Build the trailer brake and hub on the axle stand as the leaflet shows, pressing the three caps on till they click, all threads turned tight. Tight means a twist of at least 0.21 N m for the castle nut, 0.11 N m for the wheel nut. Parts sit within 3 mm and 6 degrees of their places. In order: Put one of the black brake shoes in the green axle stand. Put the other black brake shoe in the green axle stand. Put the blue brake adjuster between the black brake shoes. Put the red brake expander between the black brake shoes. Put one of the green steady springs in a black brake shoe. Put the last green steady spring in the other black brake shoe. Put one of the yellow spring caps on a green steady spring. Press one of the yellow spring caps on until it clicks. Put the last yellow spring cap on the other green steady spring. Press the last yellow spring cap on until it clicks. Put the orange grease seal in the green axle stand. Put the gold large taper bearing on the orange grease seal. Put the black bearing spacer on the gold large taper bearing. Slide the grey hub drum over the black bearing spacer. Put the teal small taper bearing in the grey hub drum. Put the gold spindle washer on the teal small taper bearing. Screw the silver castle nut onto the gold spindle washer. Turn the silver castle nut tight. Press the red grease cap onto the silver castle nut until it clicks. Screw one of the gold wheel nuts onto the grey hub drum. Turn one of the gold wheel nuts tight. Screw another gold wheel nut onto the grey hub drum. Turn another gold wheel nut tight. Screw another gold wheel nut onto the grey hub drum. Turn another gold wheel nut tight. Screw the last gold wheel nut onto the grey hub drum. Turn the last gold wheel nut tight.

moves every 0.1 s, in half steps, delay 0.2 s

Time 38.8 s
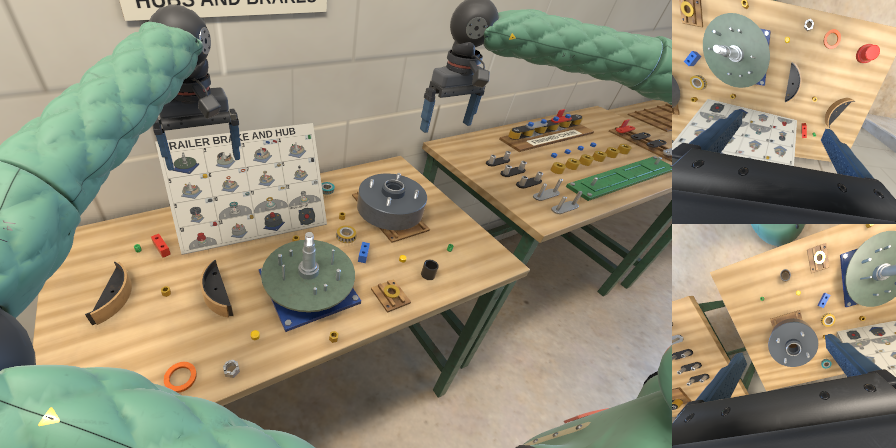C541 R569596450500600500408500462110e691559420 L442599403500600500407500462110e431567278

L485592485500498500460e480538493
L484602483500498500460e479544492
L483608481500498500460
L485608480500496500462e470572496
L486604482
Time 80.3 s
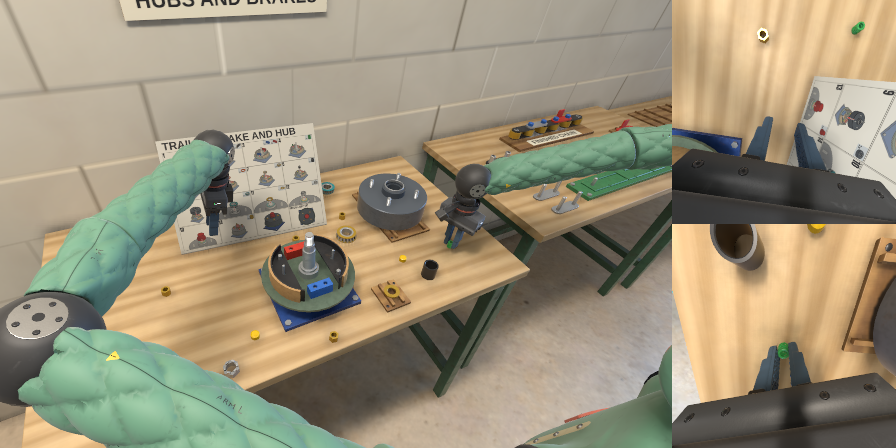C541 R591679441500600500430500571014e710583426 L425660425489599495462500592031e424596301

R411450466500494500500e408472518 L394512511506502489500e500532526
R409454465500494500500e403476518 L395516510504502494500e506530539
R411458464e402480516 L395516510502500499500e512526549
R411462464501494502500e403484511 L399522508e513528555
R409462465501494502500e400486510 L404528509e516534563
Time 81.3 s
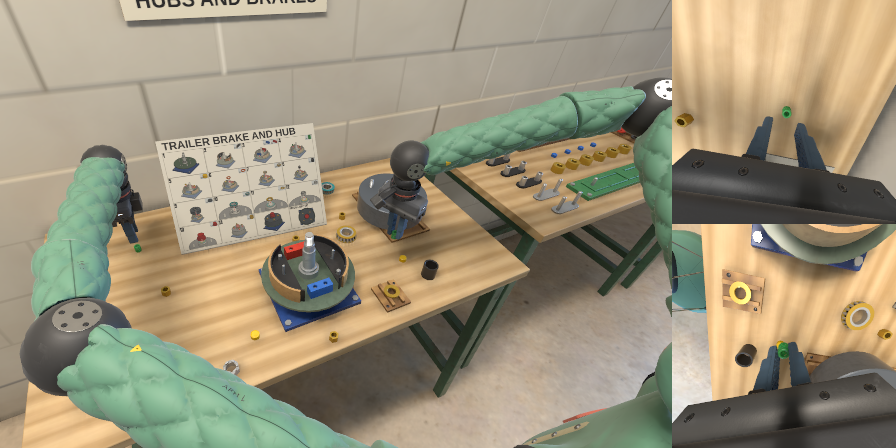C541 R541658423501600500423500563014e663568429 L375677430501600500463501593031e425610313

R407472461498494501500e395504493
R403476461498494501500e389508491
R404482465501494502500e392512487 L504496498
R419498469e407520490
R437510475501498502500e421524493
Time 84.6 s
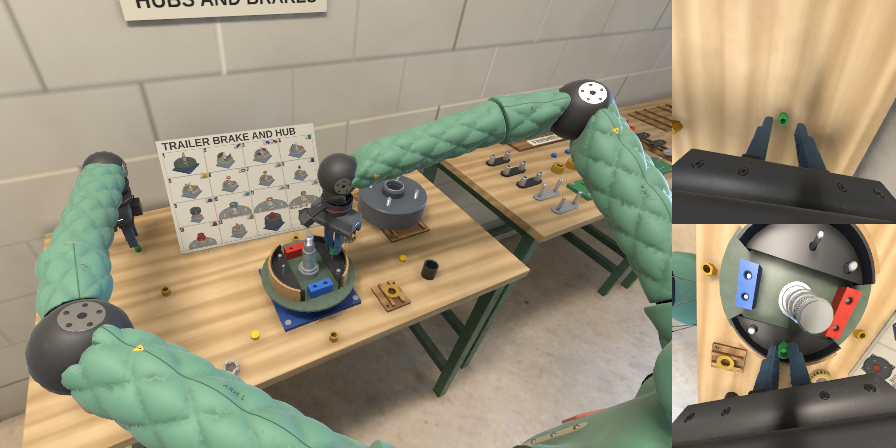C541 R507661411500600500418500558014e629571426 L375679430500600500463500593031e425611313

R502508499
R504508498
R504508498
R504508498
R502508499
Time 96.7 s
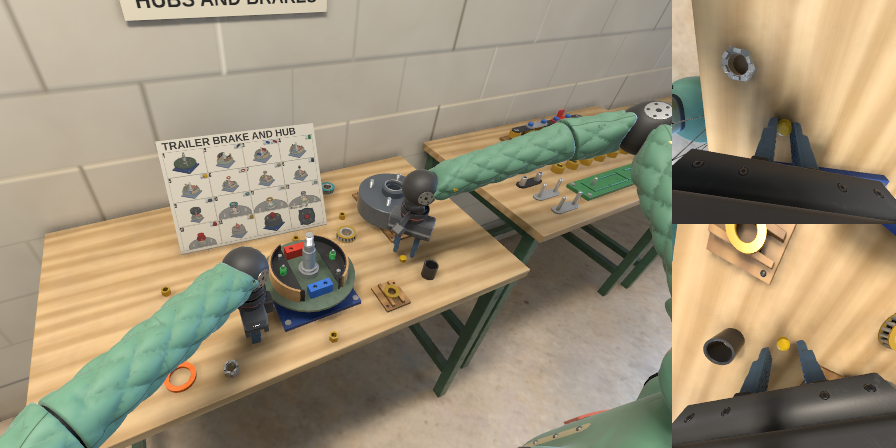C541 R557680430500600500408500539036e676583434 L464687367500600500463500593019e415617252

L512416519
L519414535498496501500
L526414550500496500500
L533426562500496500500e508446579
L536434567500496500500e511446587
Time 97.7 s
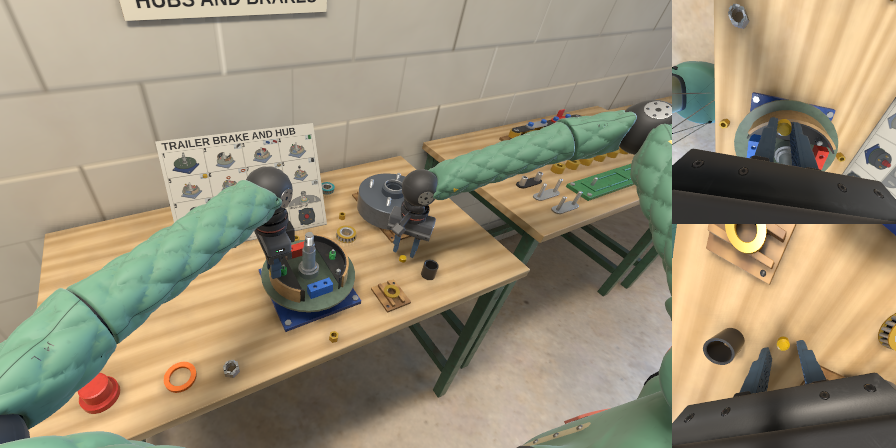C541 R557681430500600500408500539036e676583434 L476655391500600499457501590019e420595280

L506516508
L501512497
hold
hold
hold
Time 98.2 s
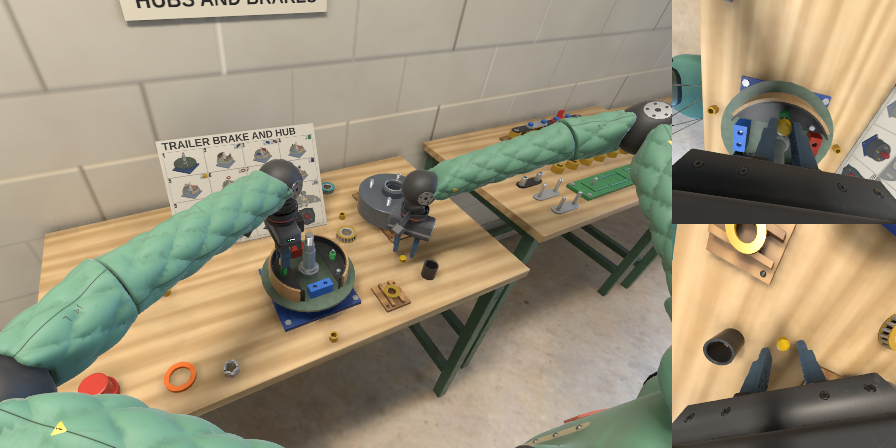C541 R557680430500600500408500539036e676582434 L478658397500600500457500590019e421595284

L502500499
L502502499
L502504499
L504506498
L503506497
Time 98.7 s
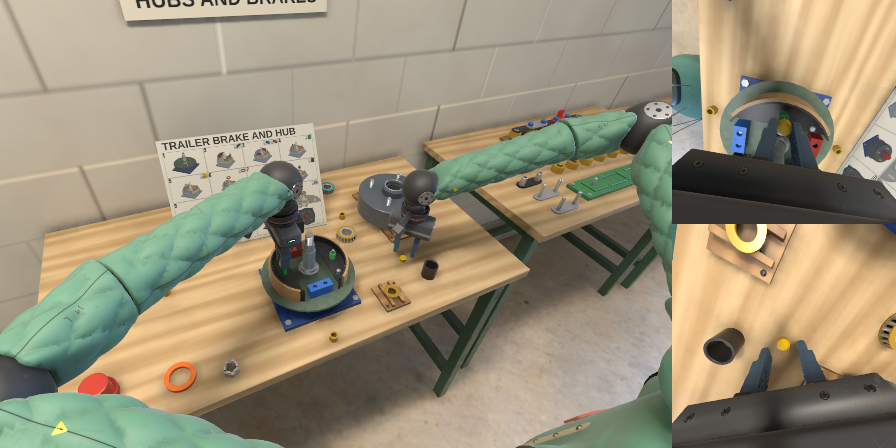C541 R557680430500600500408500539036e676583434 L478659397500600500457500590019e421596285

L501506497
L502508499
L504508498
L504504498
hold
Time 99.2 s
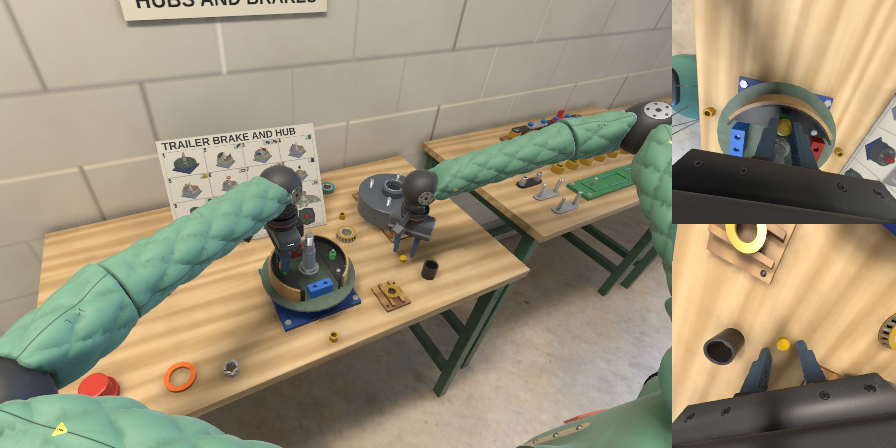C541 R557680430500600500408500539036e676583434 L478661397500600500457501590019e420597285

L502502499
hold
hold
L502498499
hold
hold
hold
L504496498
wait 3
L502496499500500500510
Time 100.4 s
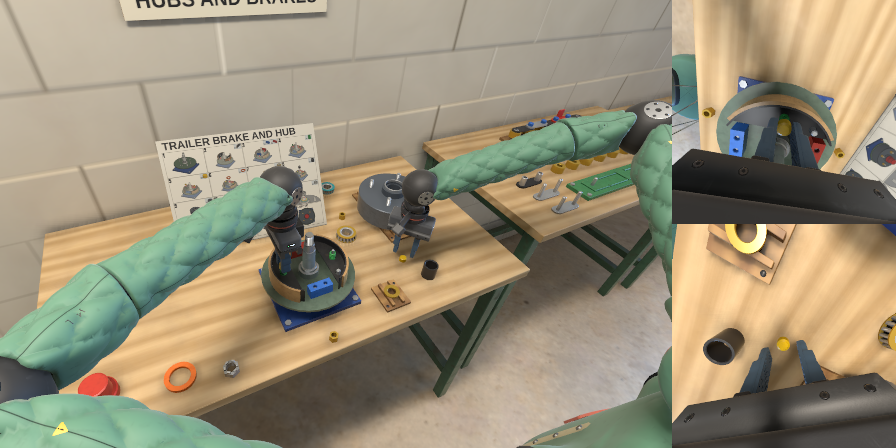C541 R557680430500600500408500539036e676583434 L478661397500600499457501590019e420597285

L502496499500500500509
hold
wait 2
L504488498
L504480498
L504478498
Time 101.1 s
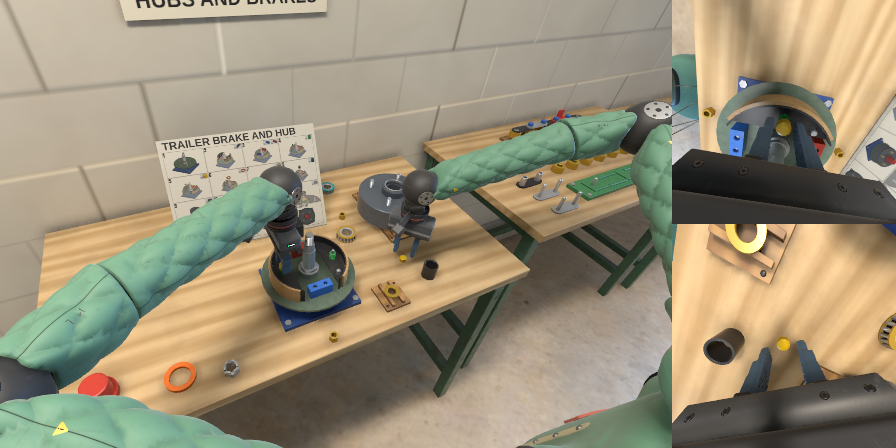C541 R557680430500600500408500539036e676583434 L478661397500600499457501590028e420597285

L502482499
L502488499
L502492499
L504494498500500500472
hold
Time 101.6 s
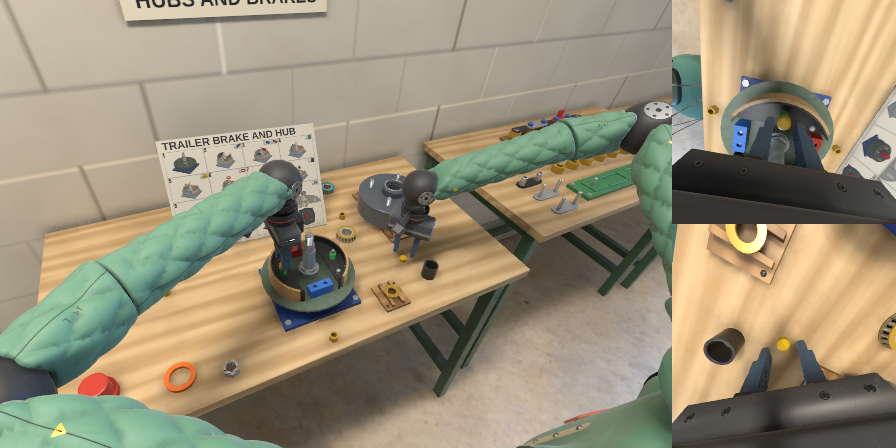C541 R557680430500600500408500539036e676583434 L478658397500600499457501590028e421596284

hold
hold
L502498499
L502502499
L502506499
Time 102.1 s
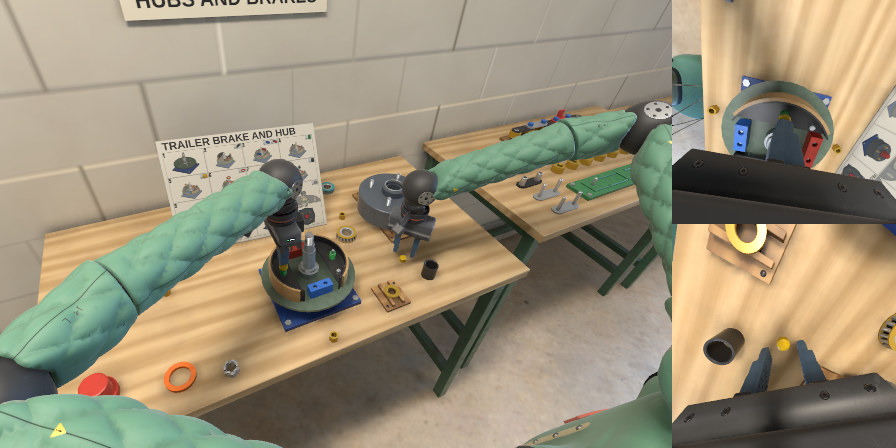C541 R557680430500600500408500539036e676583434 L478657397500600499457501590000e421596284

L502510499
L504510498
L504512498
L504516498
L504522498500500500500
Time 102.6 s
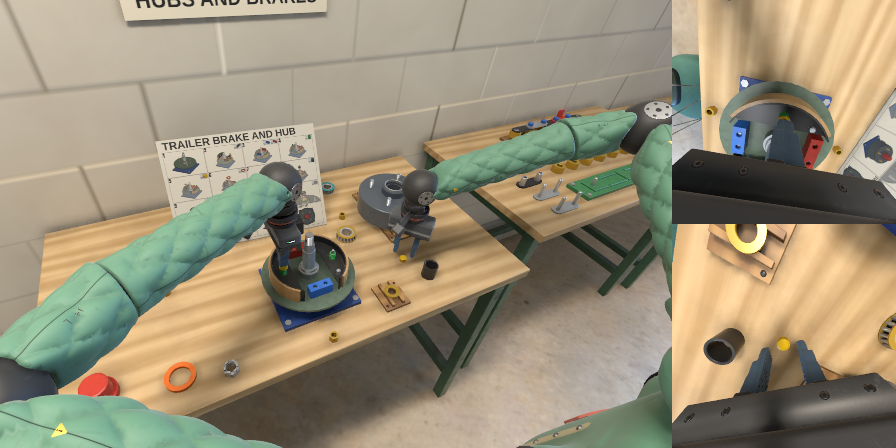C541 R557680430500600500408500539036e676583434 L478659397500600500457500590000e420597285

L504526498
L504528498
hold
hold
R503514501 L504506498e502498510
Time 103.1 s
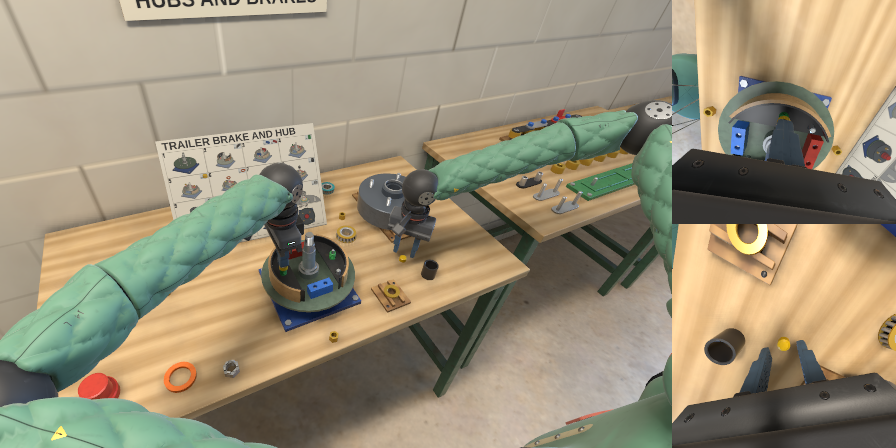C541 R557680430500600500408500539036e676583435 L478659397500600501457499590000e420597285

R503530503 L499486494498500501540e503490503
R505530502 L478474470498504505540e498498479
R506518498 L455468441495510513540e490506452
R505506496500500500500 L438484418493516518540e488514438
R503502497500500500464 L432506414493518520538e489524433
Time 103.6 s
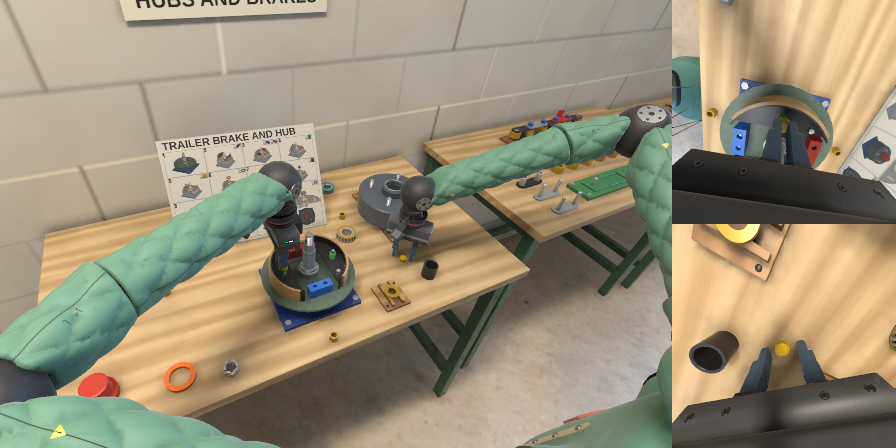C541 R557687431500600500408500539036e675585436 L473656391496600498460500591039e420597278

L430520417492518521500e489532433
L426526419491520524500e490536432
L428528420491520525500e492540430
L430530419493522525500e494548426
L431532421496522526500e498552420
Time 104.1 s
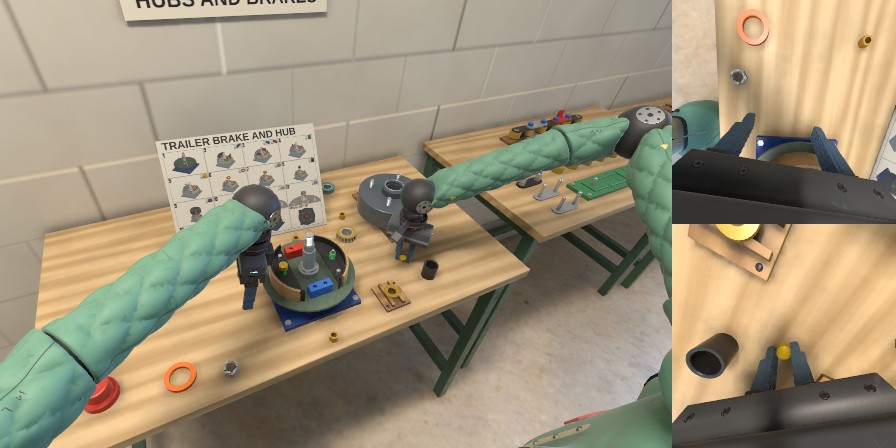C541 R557687431500600500408500539019e676586436 L456660372478597494474500597077e417605257

L431534421496520526500e502560419
L433536424497518523500e507562414
R502496499 L436540427497518523500
R501480497 L447542438498514520500
R494458496 L457540451498512516500
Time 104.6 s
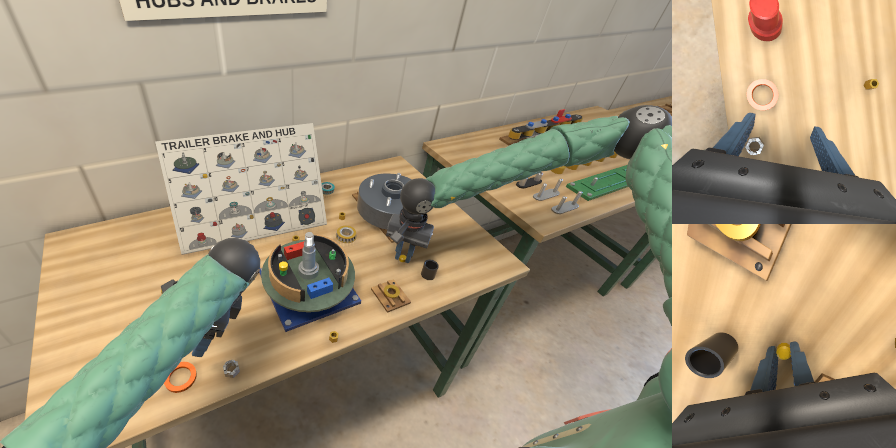C541 R557687431500600500408500539019e676586436 L437670351457590497493500600077e418622232

R474438490 L474532470500508511500
R452432479e447470494 L489522485501504506500
R431430471e427466492 L498512494
R423436468e420472491 L499504498
R418440466e415478491
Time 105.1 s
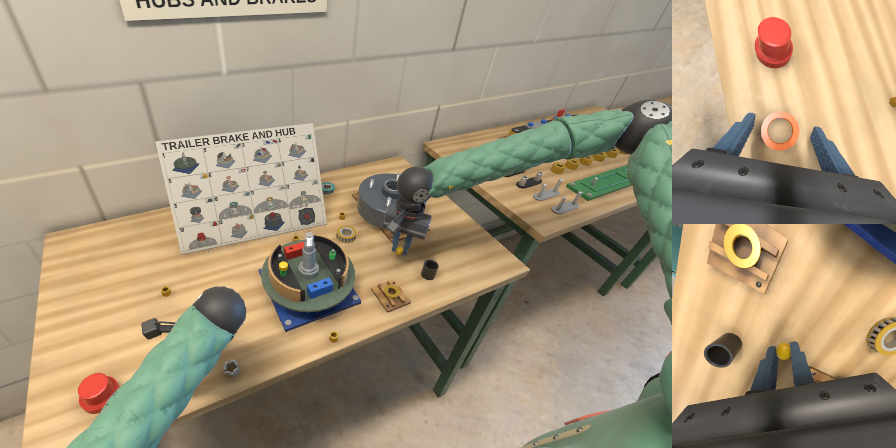C541 R550674428500600500408500539019e668579434 L429679342447585500501500600077e421630222

R417442464500502500500e413480490 L504496498
R417444464e409482487
R414448463e408486483
R413454464e407490481
R413462464e405496482
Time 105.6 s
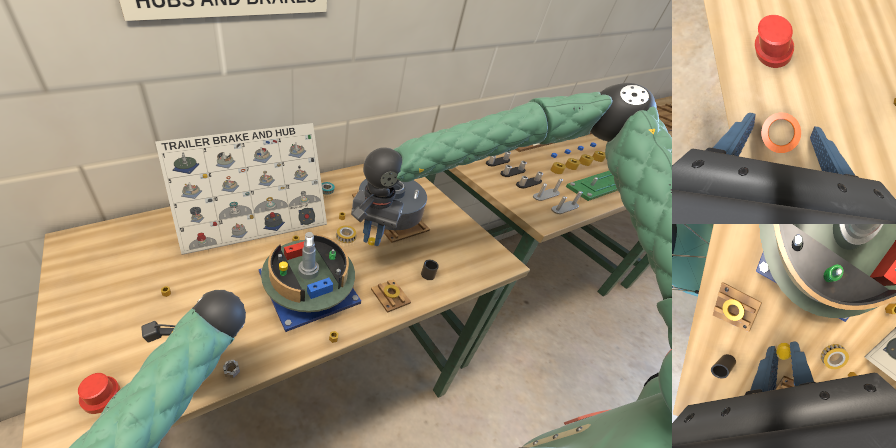C541 R527659419501600500408501540019e647572430 L428680342447585500501500600077e421631222

R423482468e413506485
R441504475501502502500e426516490
R468518486e451520497
R493520494e475518502
R504514500
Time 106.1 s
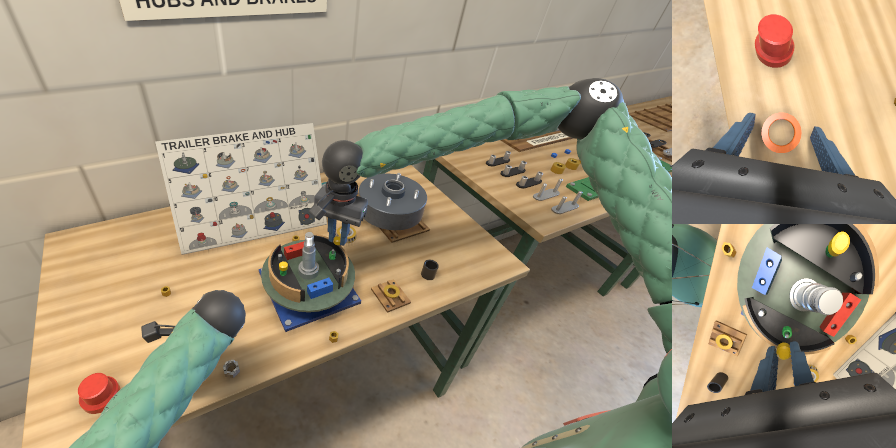C541 R506656411501600500409500541019e629571426 L428680342447585500501500600077e420630222

R504504500
hold
hold
hold
R504498498
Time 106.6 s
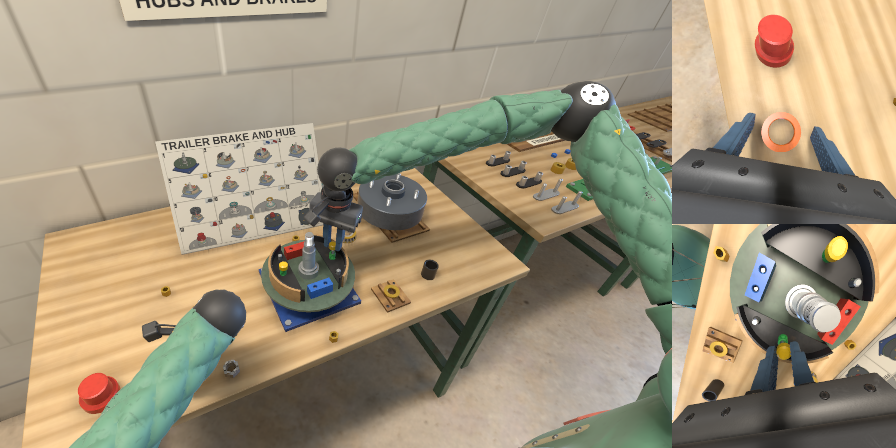C541 R507658411500600500409500541019e629572426 L428680342447585500501500600077e421631222

R503500497
R504502494
R504504494
R504506498
R502508499
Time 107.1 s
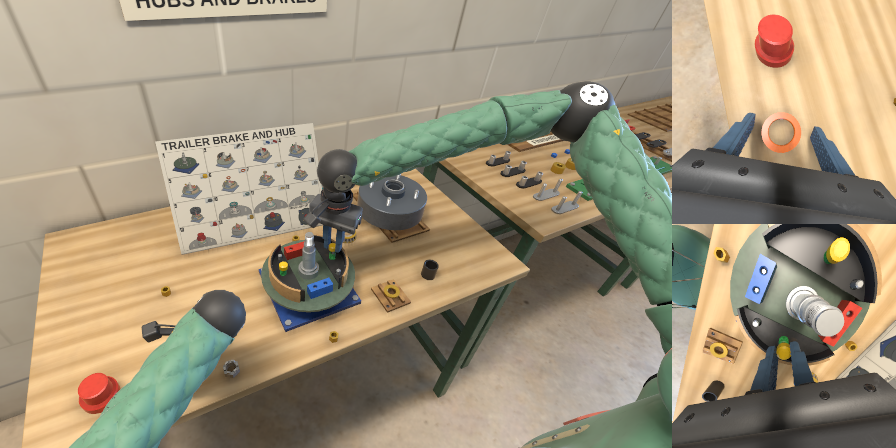C541 R507659410500600500409500541019e629572426 L428680342447585500501500600077e421631222

R502508499
R502508499
R502512499
R502506499
R502498499
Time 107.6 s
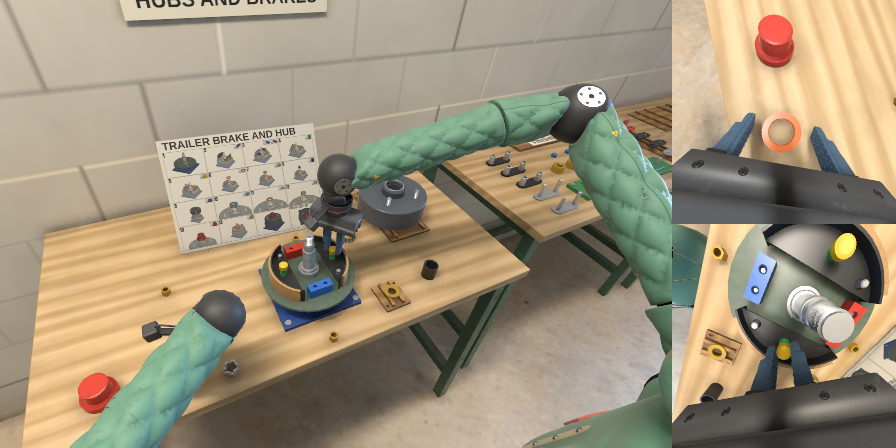C541 R507661411500600500409500541019e629574427 L428680342447585500501500600077e421631222

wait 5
R502498499500500500510
hold
hold
hold
R504494498
R504486498
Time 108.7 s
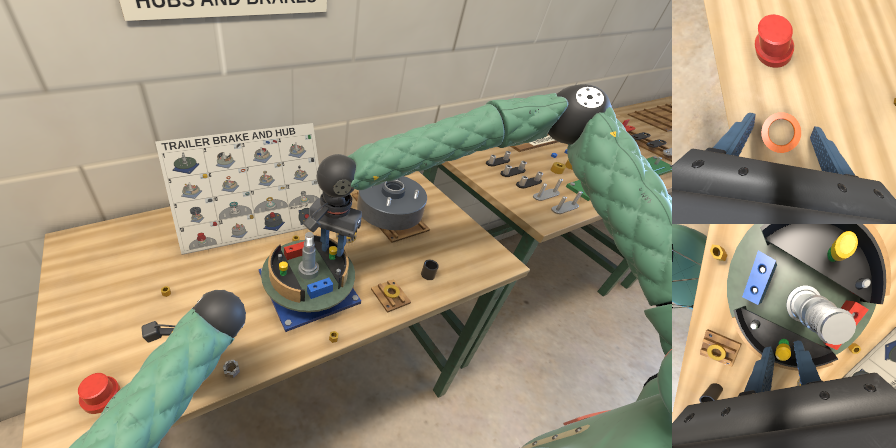C541 R507662411501600500409501541029e628574427 L428680342447585500501500600077e421631222

R504478498
R504478498
R502482499
R502490499
R502494499
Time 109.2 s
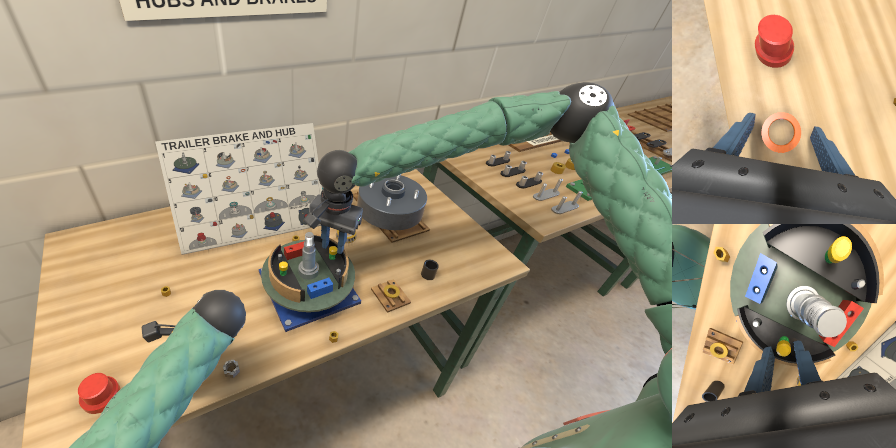C541 R507658410500600500409500541029e629572426 L428680342447585500501500600077e421631222

R504496498500500500471
hold
hold
hold
hold
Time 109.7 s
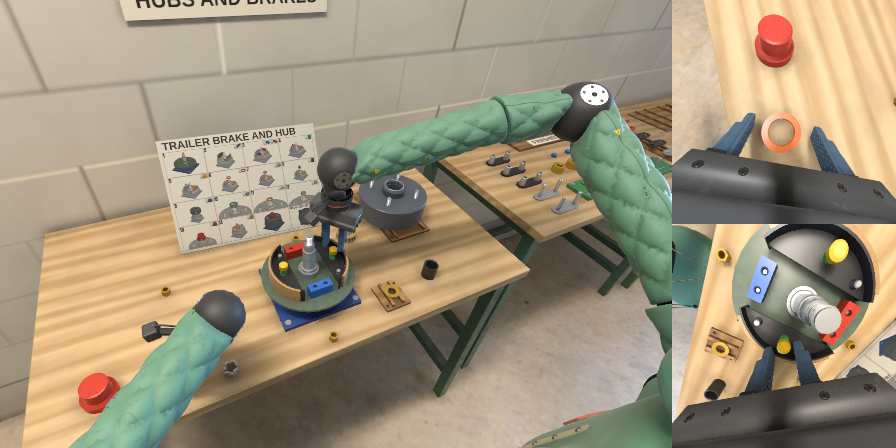C541 R507657411500600500409500541005e629572426 L428680342447585500501500600077e421631222

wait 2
R502502499
R502508499
R504512498
R504512498
R504512498
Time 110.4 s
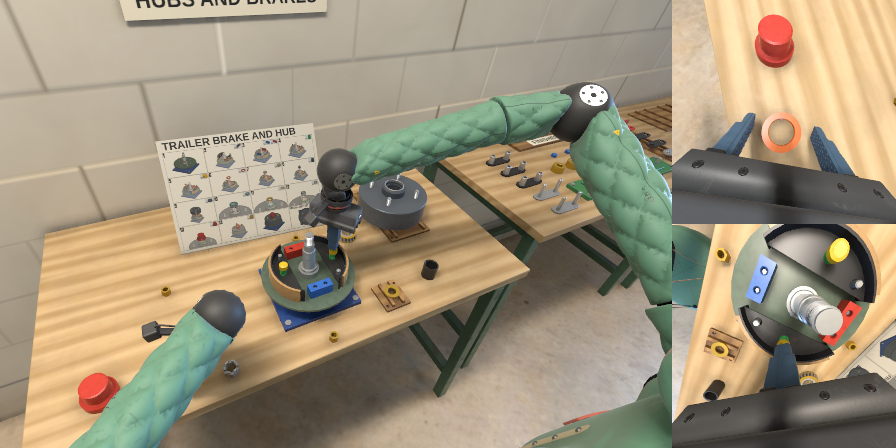C541 R507659411501600500409500541000e629573427 L428680342447585500501500600077e421631222

R502518499
R502522499
R504526498
hold
hold
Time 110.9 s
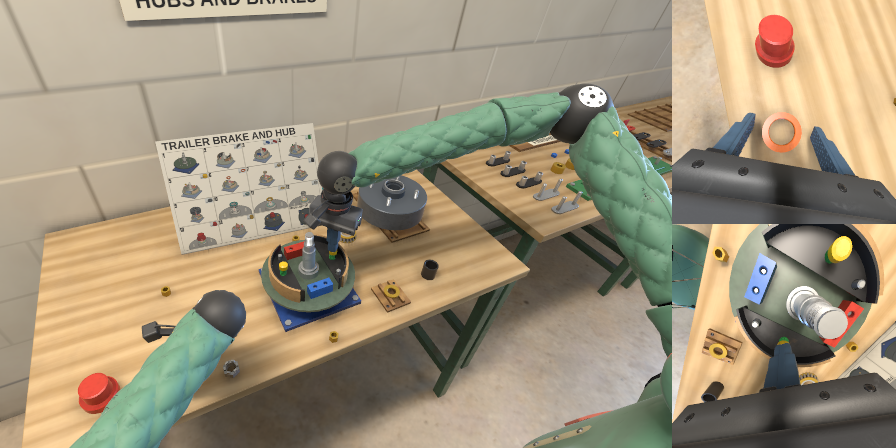C541 R507659410500600500409500541000e629574427 L429680342447585500501500600077e420630222

hold
R504526498
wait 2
R504504498 L503512501
R504486505498496501540e496502500 L505528502
R511476530491484504540 L506528499
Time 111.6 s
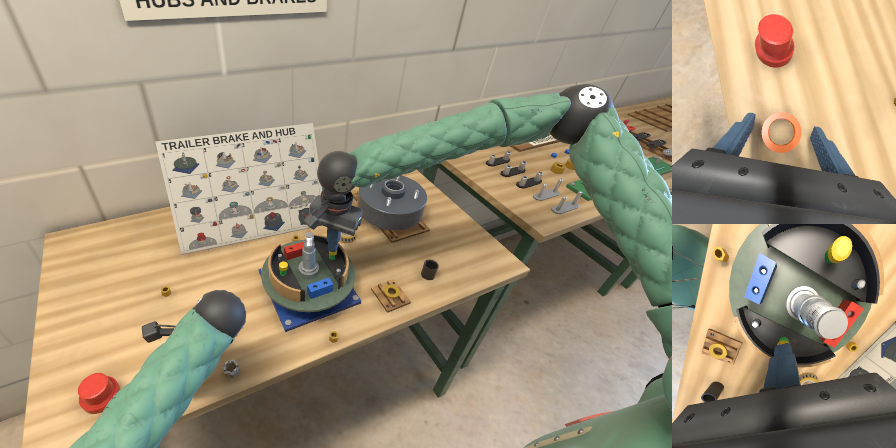C541 R507659410500600500409500541000e629574427 L429681342447585500501500600077e420630222

R519476559483472507540 L506516498
R526500580477462508540 L506506499
R526522587472456506540 L504500500500500500460
R525538589468450503531 L502498499500500500460
R525544583468450501500e488600527 L499498498500500500460
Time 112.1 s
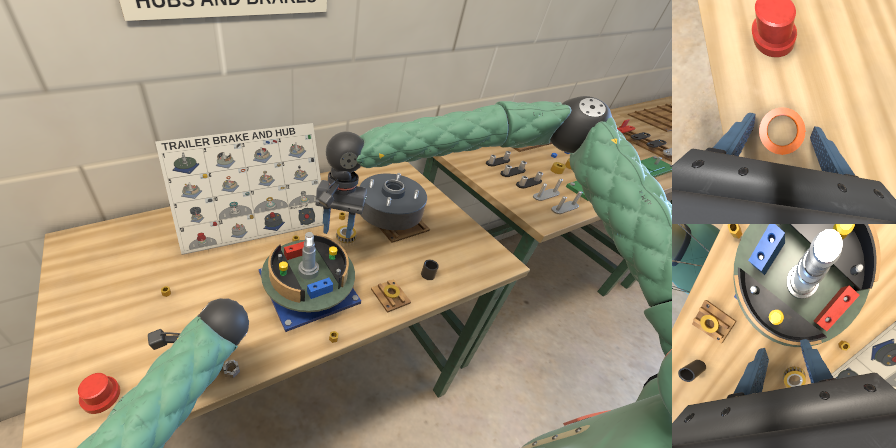C541 R511659426498599484401500515066e638587435 L429686343447585500501500600069e420631223

R525546578470452500500e470586517 L501498497500500500490
R525546574472454497500e460580508 L501498497500500500490
R523548564479460496500 L501498497500500500490
R519546550483468496500
R513536531489480496500
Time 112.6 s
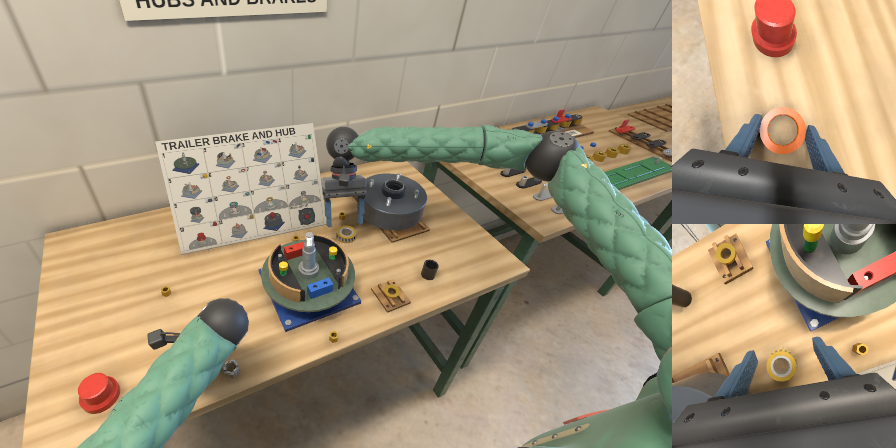C541 R517673449513590458405500470077e634609440 L429686343447585500501500600060e420631222

R509524516494488496500 L502496499
R506512504 L504476498
R504502498 L508452503
R504498498 L523428518
L539414535
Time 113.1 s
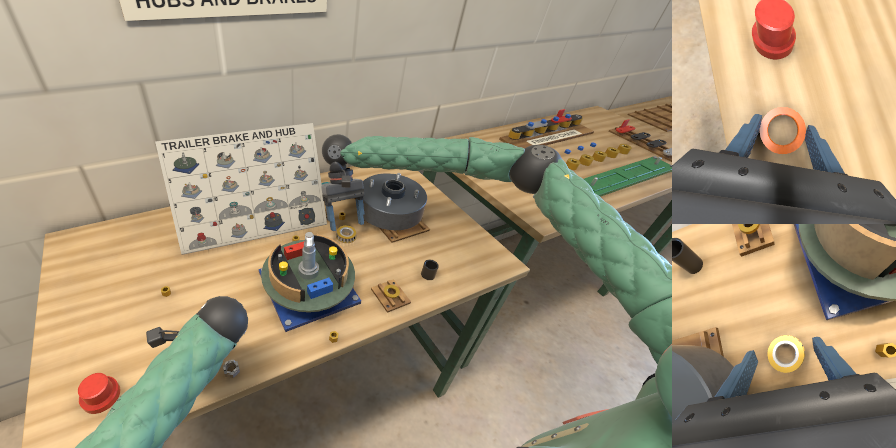C541 R519678452518588455407500463077e630615440 L430680343447585500501500600060e420630222

L553416551
R502498499 L563424560
L567430565
L572434567
L573440569500498500500
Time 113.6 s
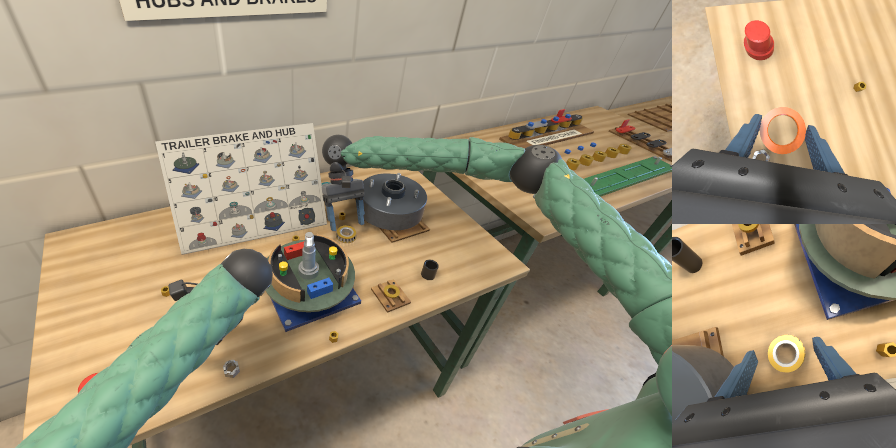C541 R519678452518588455407500463077e630615440 L443662356447585500501500600060e417615243

L574444571
L574446571e513434616
L576450570e520434613
L579450573e527432614
L579454573e538420610
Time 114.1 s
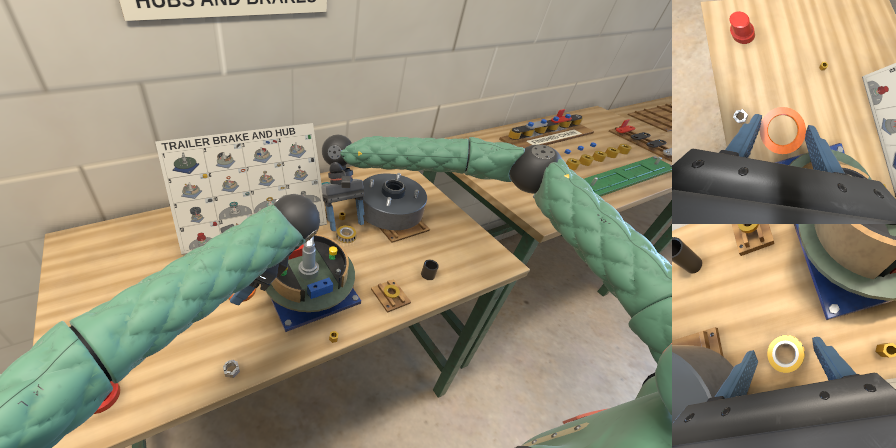C541 R519678452518588455407500463077e630614440 L464647377447585499500501600060e419597273

L577456573e546420607
L580458575e557416606
L580466575e561424602
L579474573e561442602
L558508554e538484584
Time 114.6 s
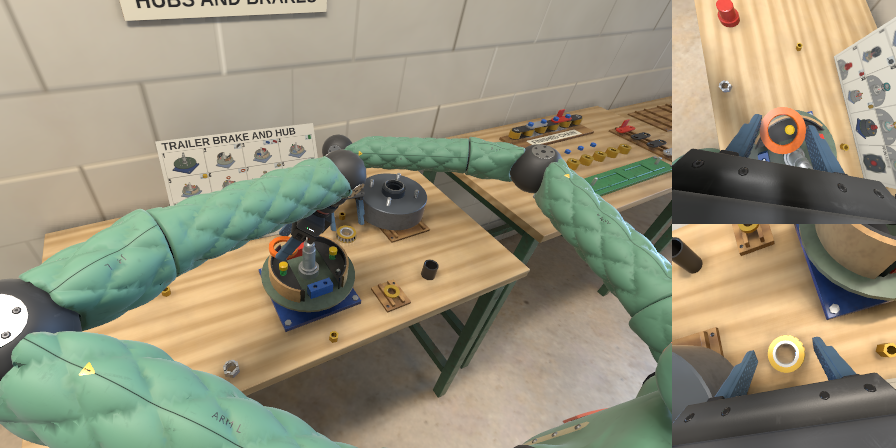C541 R519678452518588455407500463077e630614440 L483638395447585499500501600060e432574299

L533542531e518514562
L514566512e504530544
L507576501e496538537
L504578498e495540533
L504570498e496538530
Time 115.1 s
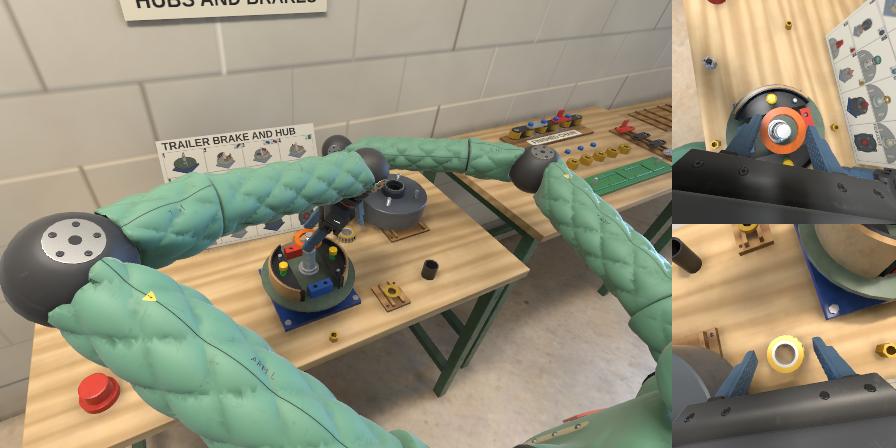C541 R518678452518588456407500463077e630614439 L491649404447585500500500600060e437575313

L504556498e496534526
L504536498e498524520
L504518498
L502504499
hold
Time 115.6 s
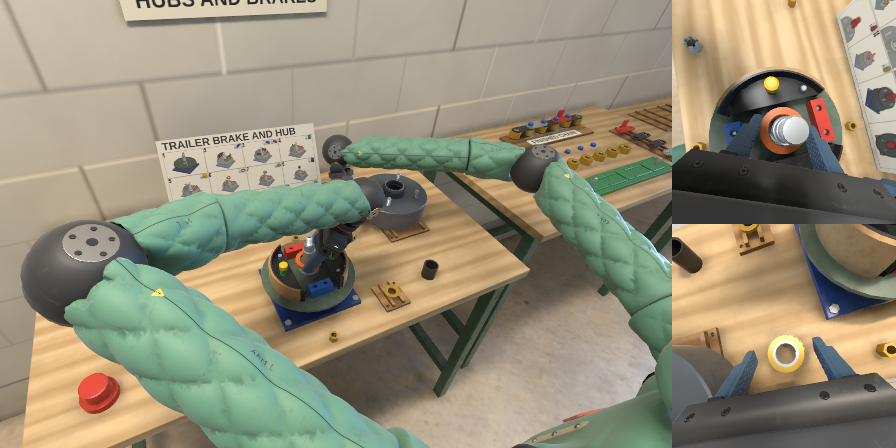C541 R519678452518588455407500463077e630614440 L491663404447585500500500600060e436580316

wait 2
L504498498
L504500498
L504502498
L504504498
L504506498
